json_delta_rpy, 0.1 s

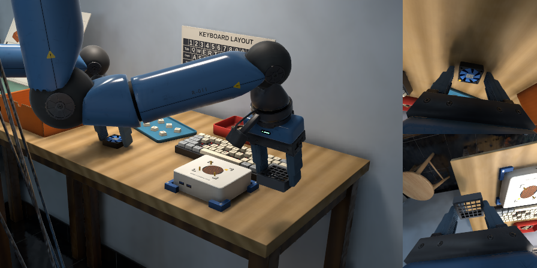R 453 -337 106, 30 10 -95, -31 95 0, 58. L 359 171 19, 28 14 -95, -44 90 0, 70. Base. Camera -134 -934 491, 53 77 -36, 83 -56 3

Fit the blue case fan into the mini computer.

{"right": {"grip": 0.46}, "left": {"grip": 0.37}}
